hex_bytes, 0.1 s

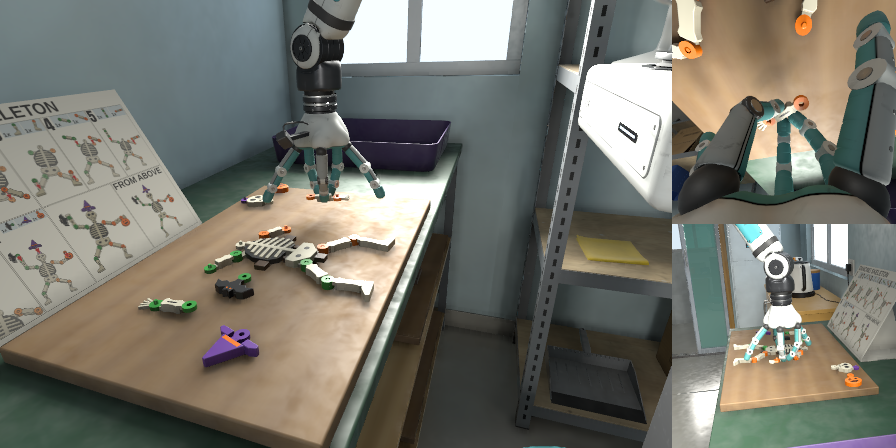R -31 252 741, 0 100 0, -1 0 100, 12, tips 0 -13 147, 102 -33 138, 8 12 148, -9 12 147, -101 -33 138. Base. Camera 325, -1 39 92, 100 4 0

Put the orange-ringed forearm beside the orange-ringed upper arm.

8617E280C7FF7FB62EFFF800800800800800800800800800800800800800800800800800800
